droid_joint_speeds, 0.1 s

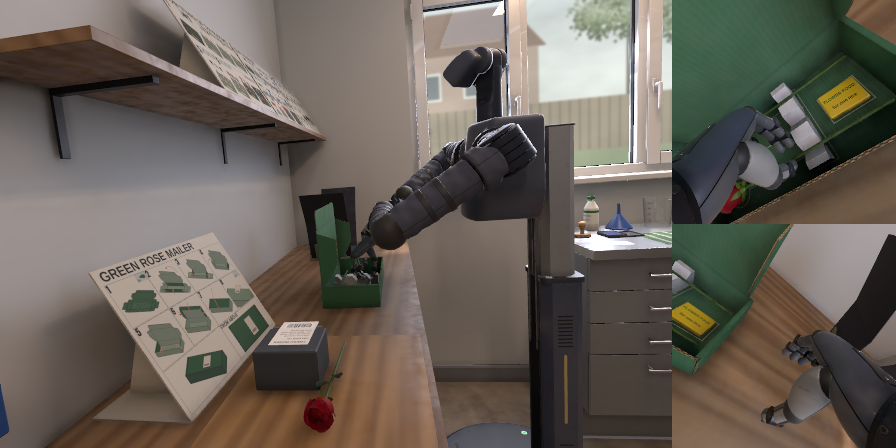R joints 19 97 -51 131 27 -37 73, 412 -378 103, 8 0 -100, 100 -1 8, 80, tips 15 -1 124, 21 94 125, 4 94 125, -12 94 122, -28 95 107. L joints 59 5 -86 97 33 -93 87, 438 -96 48, -19 -1 -98, -98 2 19, 17, tips 15 -31 124, 23 -62 125, 6 -63 126, -10 -40 66, -21 -39 60. Torso joints 773. Base. Camera 340 1214 393, 15 -98 -13, -99 -14 -8

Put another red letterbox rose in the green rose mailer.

[0.00, 0.01, -0.01, -0.01, 0.00, 0.01, 0.01, 0.17, 0.000, 0.000, 0.000, 0.000, 0.000, 0.000, 0.000, 0.000, 0.000, 0.000, 0.000, 0.000, 0.000, 0.000, 0.000, -0.12, 0.29, -0.01, 0.23, -0.42, 0.41, 0.20, 0.83, 0.000, 0.000, 0.000, 0.000, 0.000, 0.000, 0.000, 0.000, 0.000, 0.000, 0.000, 0.000, 0.000, 0.000, 0.000, 0.000, 0.000, 0.000, 0.00]
